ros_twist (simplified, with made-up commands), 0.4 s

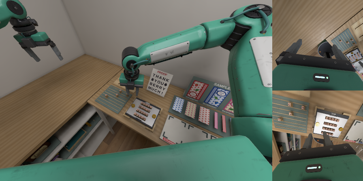R 453 -27 167, 0 0 -100, -25 -97 0, 38. L 644 413 298, 0 0 -100, 0 -100 0, 110. Camera 133 -8 563, 64 -8 -76, -12 -99 0

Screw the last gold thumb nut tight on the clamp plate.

finished: true
